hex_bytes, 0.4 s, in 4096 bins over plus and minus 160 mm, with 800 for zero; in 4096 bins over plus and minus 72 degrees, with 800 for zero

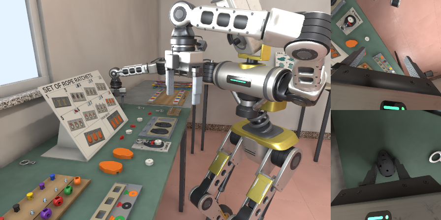R -292 408 1308, 0 100 0, 97 0 24, 49. L 47 156 612, 0 100 0, 54 0 -84, 110. Base. Camera 425, 0 31 95, 100 0 0

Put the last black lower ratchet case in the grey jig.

7AE82465F7FF8007E49B0800800800800800800000800800800
